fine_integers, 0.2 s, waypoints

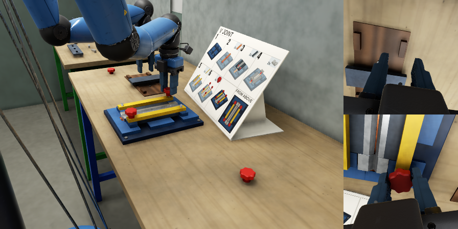R 485 44 930, 0 0 -100, -23 97 0, 34. L 491 215 961, 0 0 -100, -99 17 0, 37. Base. Camera -58 -713 1303, 53 72 -45, 81 -59 1
48457,4417,92965,3555,-31187,-8,3424,49136,21510,96130,20247,-24020,9,3662,0,0,0

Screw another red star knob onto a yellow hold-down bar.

48473,4421,92634,3560,-31207,-14,42,49127,21516,96124,20248,-24021,6,3662,-6,8,0
